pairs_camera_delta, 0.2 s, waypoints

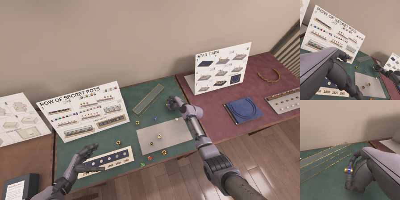R 123 36 952, -67 32 68, 9 -86 49, 9, tips 15 29 108, 22 61 110, 5 45 62, -12 43 56, -28 40 50. L -224 247 597, 83 -9 55, 47 63 -62, 96, tips 15 12 123, 26 -105 124, 5 -106 125, -16 -106 122, -40 -102 103. Base. Head -17 60. Camera 877, 0 -50 -87

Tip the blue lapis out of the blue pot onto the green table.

R: position x=-1 y=+0 z=+1 rotation rx=+1.0 ry=-9.1 rz=+5.2 grip=-9 thumb thumb_x=+2 thumb_y=+10 thumb_z=-3 index index_x=-1 index_y=-10 index_z=-5 middle middle_x=+0 middle_y=+0 middle_z=+0 ring ring_x=+0 ring_y=+0 ring_z=+0 little little_x=+0 little_y=-1 little_z=+1 | L: position x=+0 y=+0 z=+0 rotation rx=-0.1 ry=-0.1 rz=+0.1 thumb thumb_x=+0 thumb_y=+0 thumb_z=+0 | base forward=+0 left=+0 turn_left=+0.0
